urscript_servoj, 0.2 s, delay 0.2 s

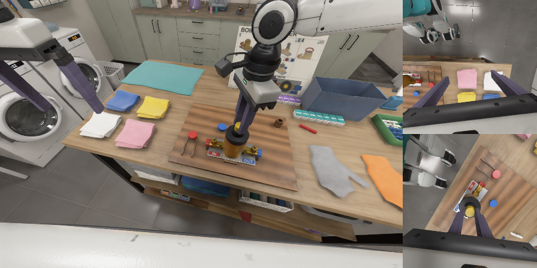R joints 121 25 -115 101 116 -76 141, 437 -97 165, -1 0 -100, 97 26 -1, 29. L joints -21 123 35 108 122 -90 34, 387 341 261, 0 0 -100, 0 100 0, 128. Torso joints 366. Camera 145 5 488, 61 4 -79, 6 -100 0
servoj([2.1054, 0.4380, -2.0088, 1.7564, 2.0265, -1.3195, 2.4576]) # right
rq_move(197) # right
servoj([-0.3666, 2.1405, 0.6189, 1.8914, 2.1266, -1.5662, 0.5987]) # left
rq_move(0) # left
set_torso([0.366])

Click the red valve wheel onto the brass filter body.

servoj([2.1099, 0.4389, -2.0040, 1.7543, 2.0308, -1.3264, 2.4555]) # right
rq_move(167) # right
